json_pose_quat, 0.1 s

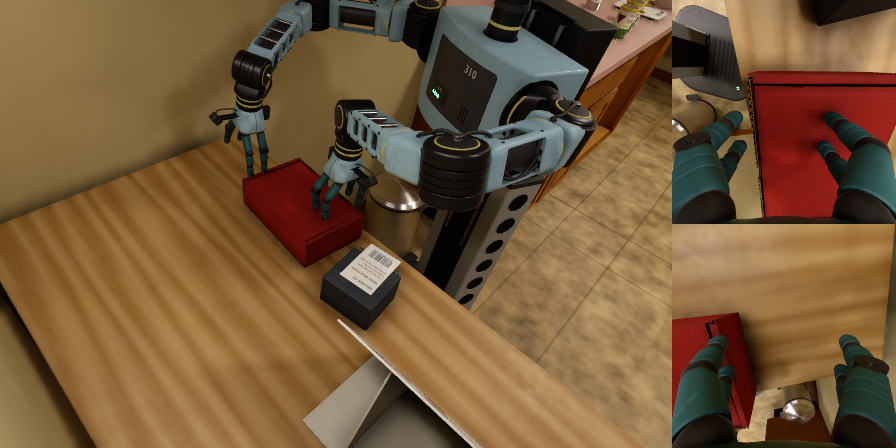R 517 -206 874, 8 -5 -100, 21 -98 6, 112, tips 19 -66 131, 19 66 131, -19 67 131, -19 -66 131. L 358 14 866, 5 1 -100, 95 31 6, 85, tips 19 50 132, 19 -51 131, -19 -51 131, -19 46 131. Base. Camera 714 689 1541, -34 -63 -70, -92 37 11
{"right": {"position": [0.517, -0.206, 0.874], "rotation": [0.028, 0.993, 0.107, 0.038], "gripper": 0.112, "thumb": [0.019, -0.066, 0.131], "index": [0.019, 0.066, 0.131], "middle": [-0.019, 0.067, 0.131], "ring": [-0.019, -0.066, 0.131]}, "left": {"position": [0.358, 0.014, 0.866], "rotation": [0.017, 0.589, 0.808, 0.022], "gripper": 0.085, "thumb": [0.019, 0.050, 0.132], "index": [0.019, -0.051, 0.131], "middle": [-0.019, -0.051, 0.131], "ring": [-0.019, 0.046, 0.131]}, "base": [0.000, 0.000, 0.000]}

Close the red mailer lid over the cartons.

{"right": {"position": [0.519, -0.209, 0.870], "rotation": [0.044, 0.993, 0.107, 0.040], "gripper": 0.111, "middle": [-0.019, 0.066, 0.131], "ring": [-0.019, -0.048, 0.136]}, "left": {"position": [0.361, 0.014, 0.866], "rotation": [0.010, 0.590, 0.807, 0.014], "gripper": 0.087, "thumb": [0.019, 0.051, 0.131], "middle": [-0.019, -0.052, 0.131], "ring": [-0.019, 0.051, 0.131]}}
